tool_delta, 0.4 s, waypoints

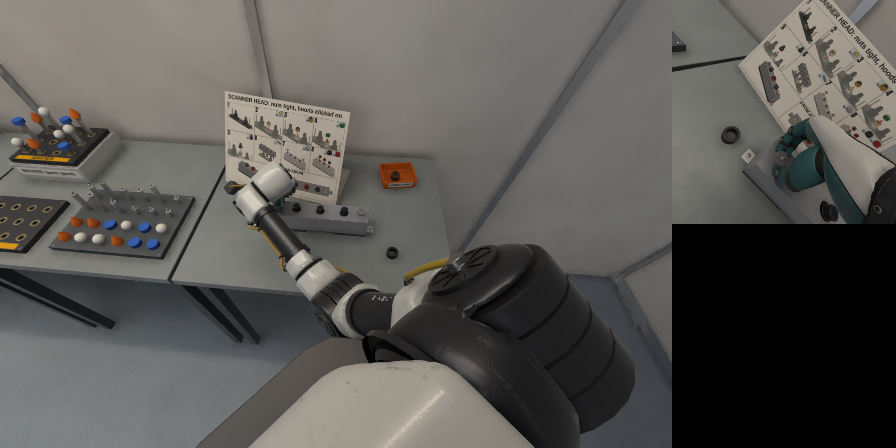R -168 627 546, -1 100 0, -14 0 99, 17, tips 15 31 124, 24 63 125, 7 63 125, -10 42 56, -22 42 51. Base. Head -41 53. Camera 1539, 0 80 60, 100 0 0

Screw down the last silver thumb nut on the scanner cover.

R500501500500500596485t502517495i499492498m499494497r500500500l500500500 B500500500
